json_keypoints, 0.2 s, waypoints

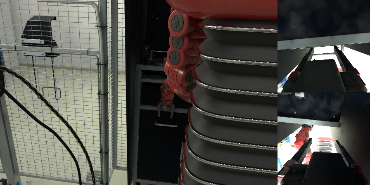R 590 67 538, 0 0 -100, 0 -100 0, 80. L 620 221 137, 37 0 -93, 0 -100 0, 70. Camera -675 241 771, 93 12 -35, 14 -99 4
{"right": {"points": [590.3, 67.2, 657.8, 590.3, 117.0, 537.8, 590.3, 17.0, 537.9]}, "left": {"points": [576.0, 220.3, 248.0, 620.5, 175.8, 136.4, 620.4, 265.7, 136.7]}}

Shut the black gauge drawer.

{"right": {"points": [590.1, 67.4, 657.8, 590.0, 117.3, 537.8, 590.1, 17.3, 537.9]}, "left": {"points": [581.5, 220.4, 247.5, 628.3, 175.2, 137.1, 628.3, 265.0, 136.9]}}
